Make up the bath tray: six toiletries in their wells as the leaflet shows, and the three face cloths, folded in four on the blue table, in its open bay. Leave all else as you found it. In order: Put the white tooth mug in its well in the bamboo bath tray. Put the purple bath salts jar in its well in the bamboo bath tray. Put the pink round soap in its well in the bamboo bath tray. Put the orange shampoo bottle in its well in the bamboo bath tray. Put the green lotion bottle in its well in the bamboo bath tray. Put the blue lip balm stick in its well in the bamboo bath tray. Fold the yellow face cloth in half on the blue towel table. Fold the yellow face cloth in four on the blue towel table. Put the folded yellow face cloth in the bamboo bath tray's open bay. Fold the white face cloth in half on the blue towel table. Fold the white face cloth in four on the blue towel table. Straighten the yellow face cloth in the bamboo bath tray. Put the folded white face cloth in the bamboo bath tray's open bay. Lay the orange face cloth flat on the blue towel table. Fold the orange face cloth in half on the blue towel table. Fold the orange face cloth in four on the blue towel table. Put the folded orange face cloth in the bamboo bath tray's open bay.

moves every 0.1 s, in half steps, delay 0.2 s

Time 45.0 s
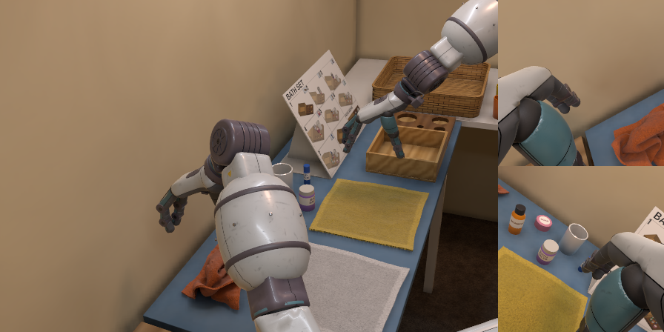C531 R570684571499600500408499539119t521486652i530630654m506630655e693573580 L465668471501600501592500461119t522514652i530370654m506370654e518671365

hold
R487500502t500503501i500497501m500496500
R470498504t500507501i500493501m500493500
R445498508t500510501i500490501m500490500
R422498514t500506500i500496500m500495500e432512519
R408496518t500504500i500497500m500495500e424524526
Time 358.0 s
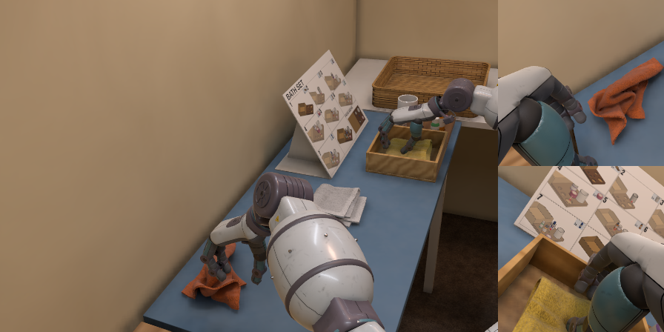C531 R599715626477597511412475541037t521529653i530587654m506587655e735681558 L482691462501600500592499461052t521478653i530406655m506406655e545652343

hold
R500502500
R503504499
R505504498t501499500
R508502498
R508502498
R509504496497500496500t500497500
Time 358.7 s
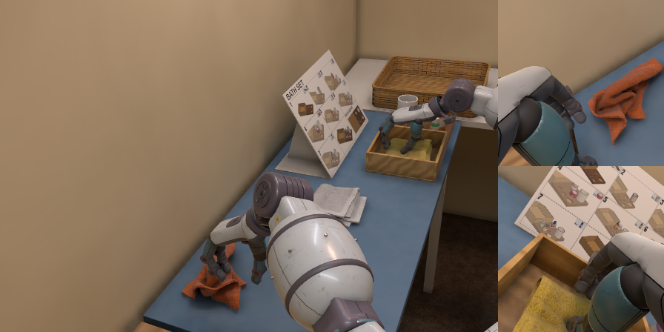C531 R600715626477597511412475541035t521531653i530587654m506587655e736681557 L482691462501600500592499461052t521478653i530406655m506406655e545652343

R509504496497500494500t500496500
R508504498494500490500
R505506498493500487500t500495500
R505504498494500485500
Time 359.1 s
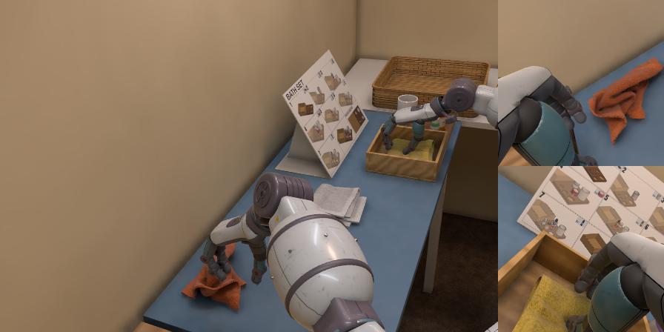C531 R601715625480597509412478541036t522531653i530587654m506587655e736679559 L482691462501600500592499461052t521478653i530406655m506406655e545652343

R503506499494500483500t500496501
R501506498492500482500
R499504502490500481500
R497504501490500481500
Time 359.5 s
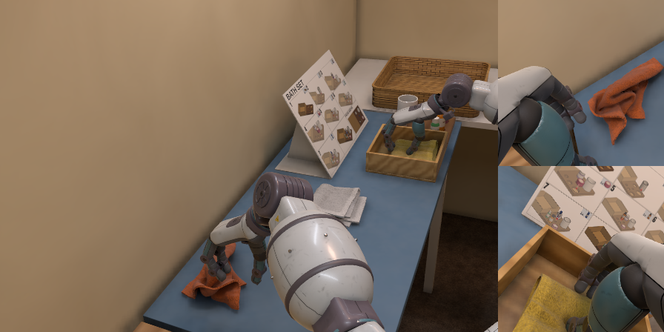C531 R603716625491599505410489542037t522529653i530587654m506587655e734675565 L482691462501600500592499461052t521478653i530406655m506406655e545652343

R496504503490500481500
R497506501491500483500t499498500
R497502501495500488500
R497502501498500492500
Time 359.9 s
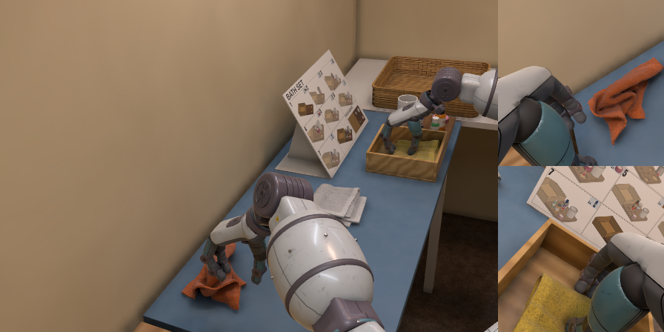C531 R603717625502600499409503542038t522528653i530587654m506587655e730671570 L482691462501600500592499461052t521478653i530406655m506406655e545652343

hold
hold
Rt500500501
hold
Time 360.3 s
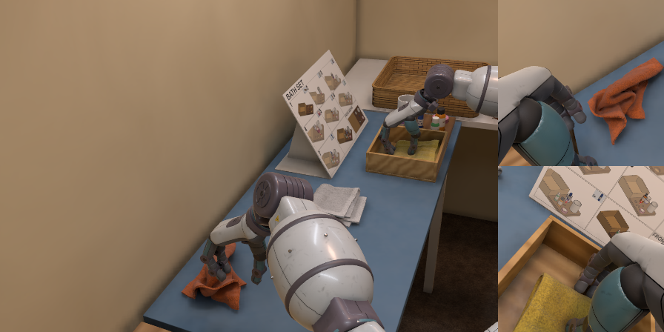C531 R603717625509600496410510542039t521528654i530587654m506587655e727669574 L482691462501600500592499461052t521478653i530406655m506406655e545652343

hold
Rt500500499
hold
Rt500505499i500498500m500496499
R500502500i500496500m500494499
R500504500i500496500
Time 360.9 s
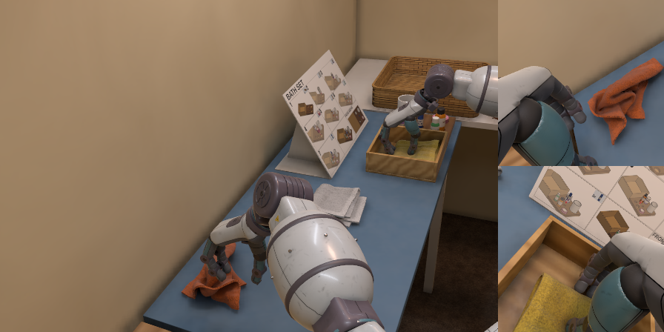C531 R603717625509600496410510542038t521528653i530587654m506587655e727669574 L482691462501600500592499461052t521478653i530406655m506406655e545652343

Rt500504500i500496500m500495500
R500506500t500504500i500496500m500496500
Rt500505500i500496500m500496500
Rt500505500i500495500m500495500
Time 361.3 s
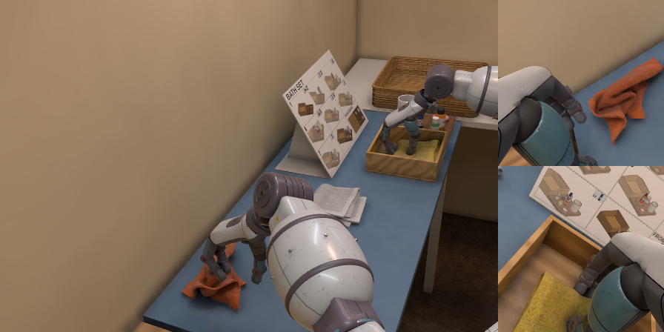C531 R603717625509600496410510542028t521532653i530581654m506580654e727669574 L482691462501600500592499461052t521478653i530406655m506406655e545652343

Rt500506500i500495500
Rt500507499i500495500m500495500
Rt501507499i500495500m500495500
Rt501502499i500495500m500495500
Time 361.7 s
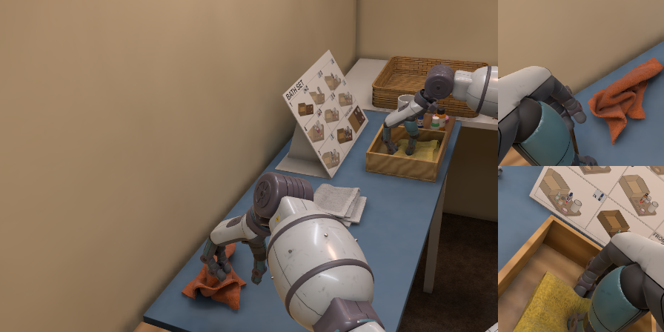C531 R603717625509600496410510542020t521535654i530576655m506575654e727669574 L482691462501600500592499461052t521478653i530406655m506406655e545652343

R499502502i500495500m500495500
R499504502i500494500m500495500
Ri500494500m500495500
Ri500493500m500494500
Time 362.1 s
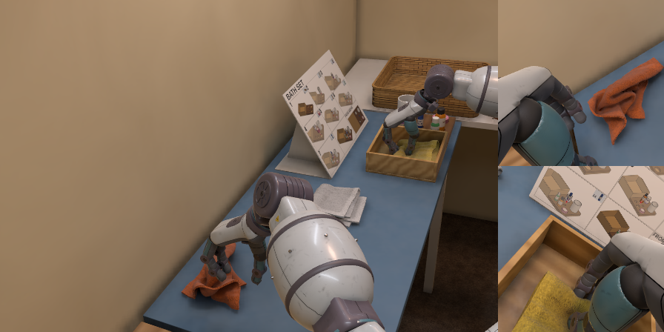C531 R603717625509600496410510542015t521535653i530571655m506569655e727669574 L482691462501600500592499461052t521478653i530406655m506406655e545652343

Ri500492499m500494500
Ri500492498m500494499
Rt501510498i500492497m500497498
Rt502520495i499488495m501495496
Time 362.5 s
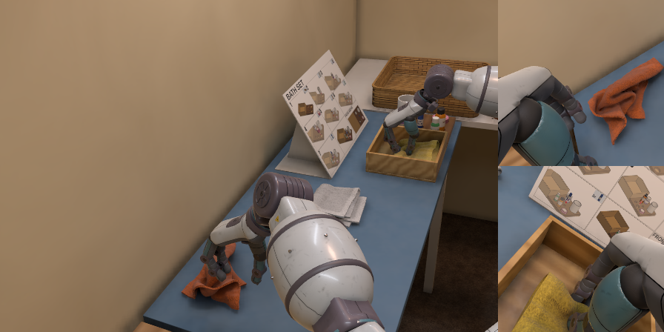C531 R603717625509600496410510542011t521533654i530564655m506564655e727669574 L482691462501600500592499461052t521478653i530406655m506406655e545652343

Rt503528492i499484493m501493496
Rt503528492i499484493m501492496
hold
Ri497484493
Rm500492496
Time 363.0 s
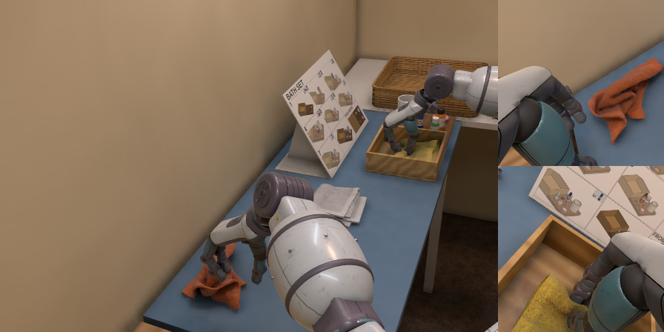C531 R603717625509600496410510542005t522537653i533562655m506563654e727669574 L482691462501600500592499461052t521478653i530406655m506406655e545652343

Rt502527491
Ri497483493
hold
Ri495484493m501492496
Ri492487494m501491496
Rt503528492
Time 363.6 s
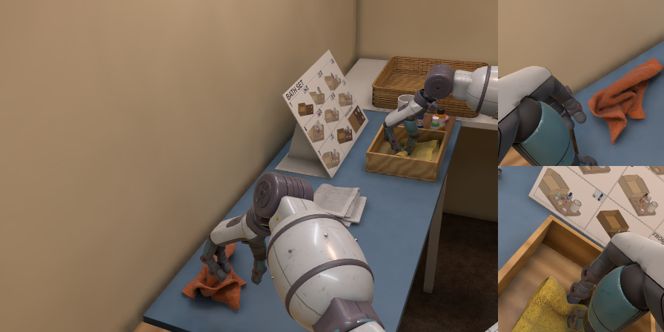C531 R603717625509600496410510542003t522537653i536559654m505562654e727669574 L482691462501600500592499461052t521478653i530406655m506406655e545652343

Ri499484493
Rm501491496
R502504501t506528491
Rm501490496
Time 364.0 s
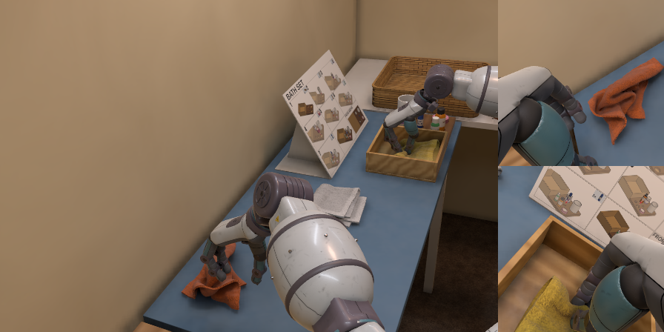C531 R603717625509600496410510542004t518537653i526561654m505562654e727669574 L482691462501600500592499461052t521478653i530406655m506406655e545652343

hold
R500506500
Rt506529491
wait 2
R503496499
R505490498
R508480498
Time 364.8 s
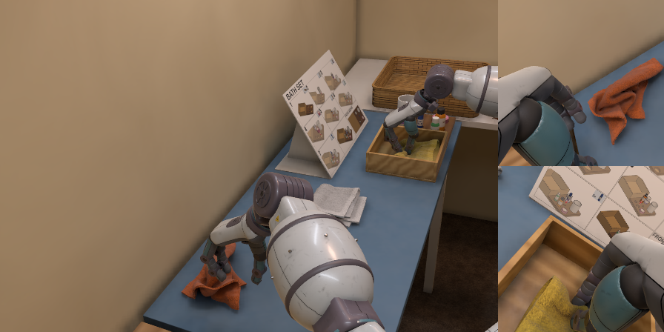C531 R603717625509600496410510542004t517538654i526561654m505562655e727668574 L482691462501600500592499461052t521478653i530406655m506406655e545652343

R508472498
R509464496499500502500
R510464494
R512466495
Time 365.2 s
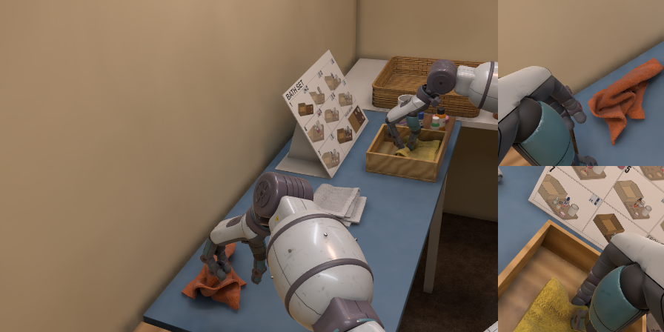C531 R604712624508600496410509542004t517538654i526561654m505562655e729667574 L482691462501600500592499461052t521478653i530406655m506406655e545652343

R514466496
R515468494
R516468493
R516468493
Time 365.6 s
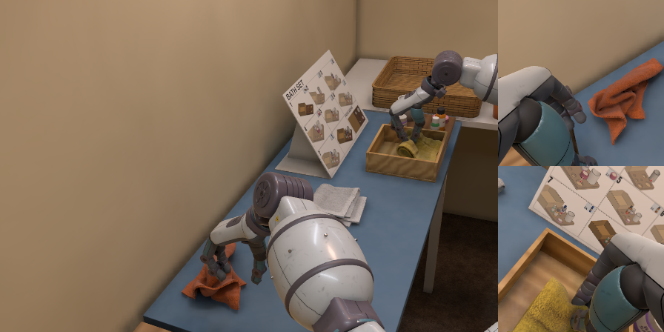C531 R607705623508600496410509542004t517538654i526561654m505562655e732664574 L482691462501600500592499461052t521478653i530406655m506406655e545652343

R516468493
R515468494
R515468494
R517468494
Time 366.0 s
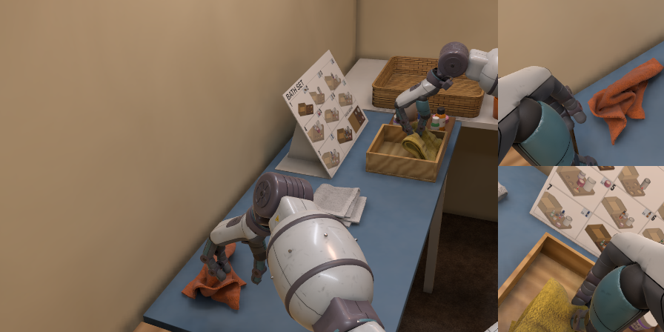C531 R610699622508600496410509542003t517538654i526561654m505562655e734663574 L482691462501600500592499461052t521478653i530406655m506406655e545652343

R517468494
R516468493
R516468493
R516468493
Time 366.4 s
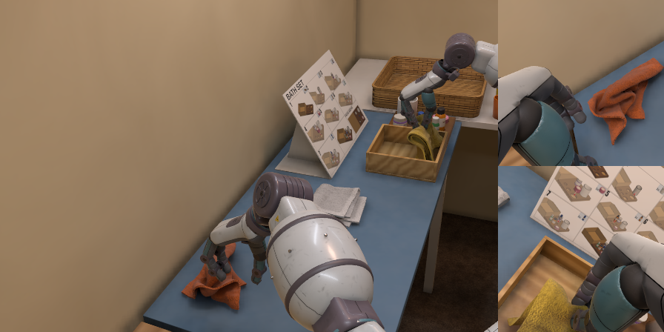C531 R613692620508600496410509542003t517538654i526561654m505562655e737661574 L482691462501600500592499461052t521478653i530406655m506406655e545652343

R516468493
R512474495
R511482497
hold
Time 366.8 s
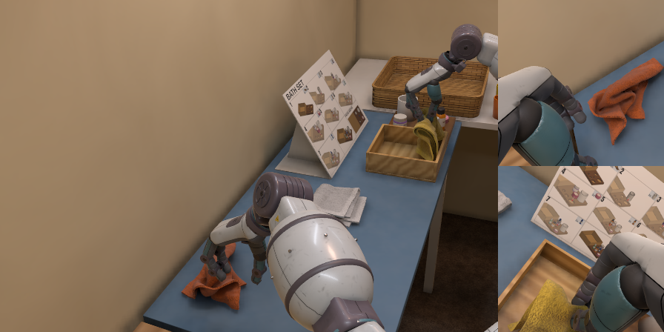C531 R617686619508600496410509542003t517538654i526561654m505562655e739660573 L482691462501600500592499461052t521478653i530406655m506406655e545652343

hold
hold
R500498500
hold
